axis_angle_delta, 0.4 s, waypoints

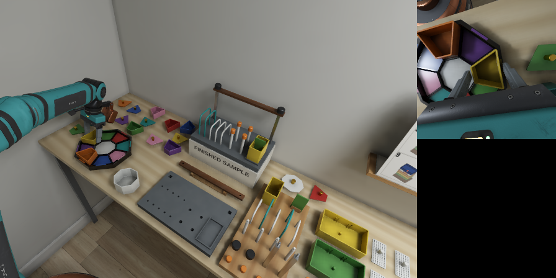R 735 69 43, -28 13 -95, 43 90 0, 71. Base. Camera 45 -512 764, 73 5 -68, 13 -99 7

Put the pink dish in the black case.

position: 0.5 -0.3 0.9; rotation: 0.61 -0.78 0.16 0.3
base: 0.0 0.0 0.0
